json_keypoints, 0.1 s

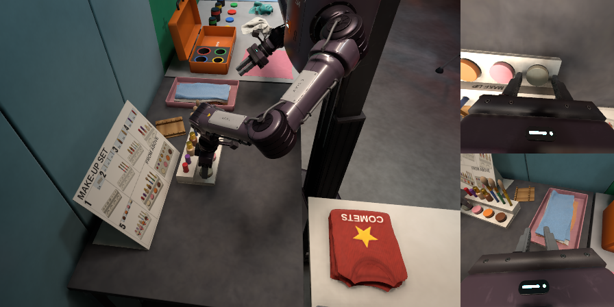R 258 -269 169, 81 14 -57, 17 -99 -1, 26. L 453 152 46, 14 -4 -99, 26 96 0, 62. Base. Camera 442 918 963, -7 -67 -74, -99 14 -3
{"right": {"points": [161.1, -285.7, 237.8, 254.3, -245.8, 169.5, 262.1, -291.6, 169.2]}, "left": {"points": [436.4, 156.3, 164.7, 463.6, 191.2, 45.8, 442.0, 112.3, 45.9]}, "base": [0.0, 0.0, 0.000]}

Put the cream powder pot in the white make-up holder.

{"right": {"points": [160.8, -285.4, 237.9, 254.0, -245.6, 169.7, 261.8, -291.4, 169.4]}, "left": {"points": [433.0, 157.6, 183.1, 460.0, 192.6, 64.3, 438.4, 113.8, 64.3]}, "base": [-0.1, 0.1, 0.000]}
